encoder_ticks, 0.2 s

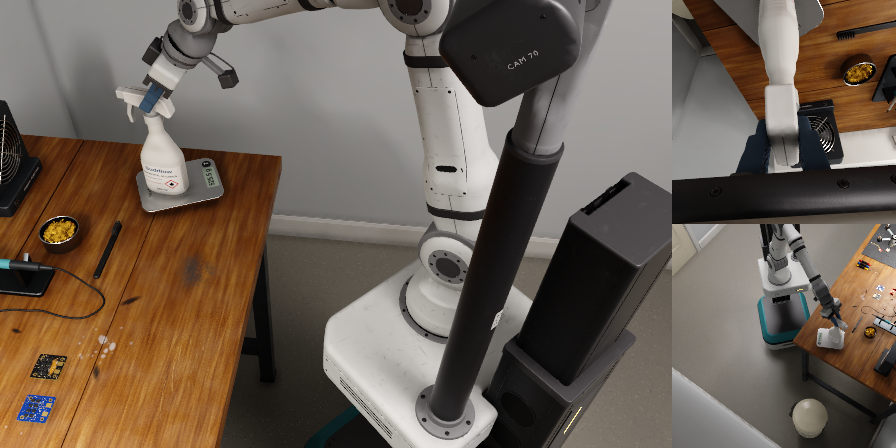R joints -19 12 105 20 32 -34, 598 232 1077, 44 35 -83, -63 78 0, 24. Torso joints 443. Camera -297 587 1736, 51 -46 -73, -64 -77 3
1828,2185,3244,2279,2413,1664,24,443

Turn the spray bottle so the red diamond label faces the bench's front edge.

1828,2185,3244,2279,2413,1664,17,443
